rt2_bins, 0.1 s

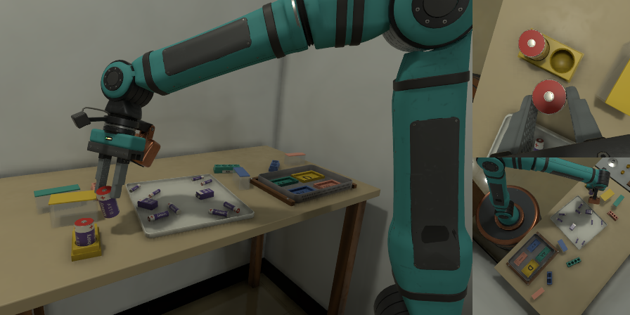R 397 557 101, -22 23 -95, 73 68 0, 33. Camera -243 541 367, 88 -37 -29, -37 -93 6

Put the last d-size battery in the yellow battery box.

0 126 135 126 135 134 130 205
